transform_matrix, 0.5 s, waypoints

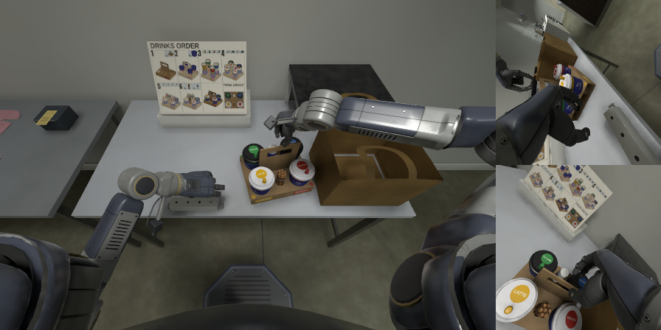R 528 -115 244, 0 0 -100, 97 23 0, 28, tips 15 25 124, 24 68 126, 6 69 125, -10 40 66, -22 39 60. L 387 134 146, 44 0 -90, 0 100 0, 46, tips 15 -16 124, 24 -77 126, 6 -77 125, -10 -40 66, -21 -39 60. Base. Head 0 56. Camera 104 0 720, 56 0 -83, 0 -100 0
right matrix: -0.231 0.973 -0.002 0.528 0.973 0.231 0.001 -0.115 0.002 -0.002 -1.000 0.244; gripper: 0.028; thumb: 0.015 0.025 0.124; index: 0.024 0.068 0.126; middle: 0.006 0.069 0.125; ring: -0.010 0.040 0.066; little: -0.022 0.039 0.060
left matrix: -0.900 0.001 0.436 0.387 0.000 1.000 -0.002 0.134 -0.436 -0.002 -0.900 0.146; gripper: 0.046; thumb: 0.015 -0.016 0.124; index: 0.024 -0.077 0.126; middle: 0.006 -0.077 0.125; ring: -0.010 -0.040 0.066; little: -0.021 -0.039 0.060
base: 0.000 0.000 0.000
head: 0.000 0.978

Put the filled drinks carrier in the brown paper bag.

right matrix: -0.230 0.973 -0.005 0.528 0.973 0.230 0.002 -0.115 0.003 -0.004 -1.000 0.220; little: -0.021 0.039 0.059
left matrix: -0.900 0.001 0.436 0.388 0.000 1.000 -0.002 0.135 -0.436 -0.002 -0.900 0.146
head: -0.005 0.972
